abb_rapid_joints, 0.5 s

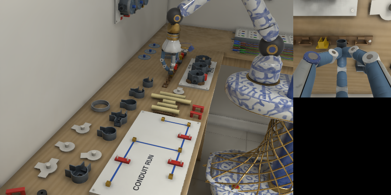R joints -1 28 22 100 -13 54 -31, 502 143 69, 1 0 -100, 52 86 0, 0, tips 0 -6 145, 6 3 145, -8 4 147. Torso joints 490. Base. Camera 255 1476 655, 22 -84 -49, -96 -28 5
MoveAbsJ [-1.4,27.9,21.5,100.5,-12.6,53.6,-30.8], vmax, fine, tool0;
g_MoveTo 0.0;
Set_thumb [0.0,-6.5,145.0];
Set_index [5.8,2.7,144.9];
Set_middle [-8.2,4.0,146.6];
Set_torso [489.6];
Set_base [0.0,0.0,0.0];

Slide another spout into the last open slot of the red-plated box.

MoveAbsJ [-5.5,20.5,14.8,102.7,-6.2,56.6,2.0], vmax, fine, tool0;
g_MoveTo 10.2;
Set_thumb [0.0,6.4,137.1];
Set_index [-13.0,-8.2,131.0];
Set_middle [14.9,-8.0,129.7];
Set_base [0.0,-0.2,0.0];
